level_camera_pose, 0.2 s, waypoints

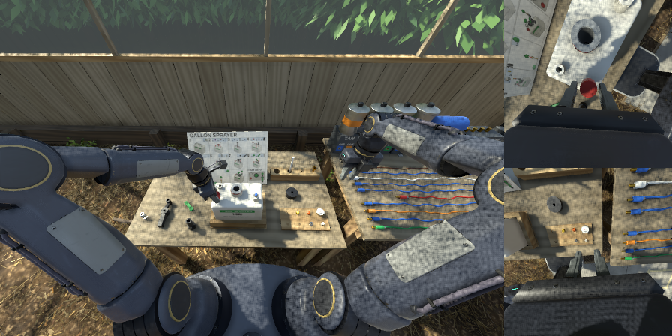R 355 491 388, -1 100 0, 100 1 0, 22. L -147 587 365, 20 98 7, 35 0 -94, 41. Base. Head 0 49. Camera 798, 0 75 66, 100 0 0
R589623347499600500600501500022 L463647341520598507535500406041 B500500500 E500500

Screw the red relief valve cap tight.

L463647342514598512565499424041
